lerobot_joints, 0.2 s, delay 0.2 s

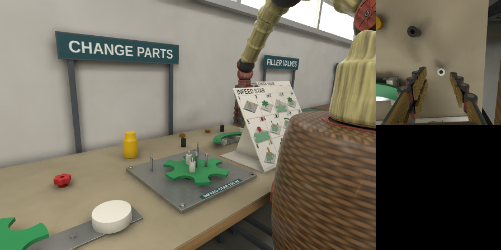R joints 59 52 20 57 0 52 -33, 416 -646 900, -1 1 -100, -44 -90 -1, 45. Torso joints 310. Base. Camera 182 525 1140, 41 -88 -23, -90 -43 2
{"j1.pos": 59.2, "j2.pos": 52.0, "j3.pos": 19.7, "j4.pos": 57.2, "j5.pos": 0.1, "j6.pos": 51.5, "j7.pos": -33.2, "grip.pos": 34, "t1.pos": 310.0, "forward.pos": 0.0, "left.pos": 0.0, "turn_left.pos": 0.0}

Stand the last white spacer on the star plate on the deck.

{"j1.pos": 59.6, "j2.pos": 54.0, "j3.pos": 19.3, "j4.pos": 55.6, "j5.pos": -0.2, "j6.pos": 51.3, "j7.pos": -34.4, "grip.pos": 34, "t1.pos": 310.0, "forward.pos": 0.2, "left.pos": 0.0, "turn_left.pos": 0.0}
